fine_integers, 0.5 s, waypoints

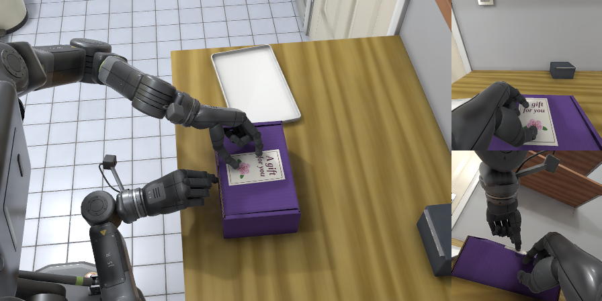R 429 109 59, 84 26 -48, 53 -16 83, 6, tips 15 31 124, 15 61 125, 7 44 74, -10 41 66, -22 39 59. L 507 138 99, 38 -53 -75, -92 -33 -23, 23, tips 13 -22 124, 15 -75 125, 6 -44 74, -10 -40 66, -21 -39 59. Base. Camera 393 -523 1013, 7 60 -80, 99 -11 0
42855,10879,5915,16834,16584,12352,620,1492,3134,12425,1546,6102,12512,664,4407,7421,-978,4053,6618,-2154,3890,5941,50700,13815,9922,21943,-16854,9902,2259,1328,-2153,12421,1535,-7458,12538,634,-4366,7415,-958,-3980,6620,-2141,-3934,5948,0,0,0

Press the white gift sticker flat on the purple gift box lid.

42877,10768,5924,16844,16579,12350,818,1475,3131,12421,1443,6615,12620,662,4401,7424,-979,4057,6631,-2136,3889,5944,50443,13780,9684,21956,-16881,9813,3264,1164,-1163,12435,1534,-7463,12535,632,-4362,7471,-959,-3980,6629,-2125,-3936,5957,-26,18,-3
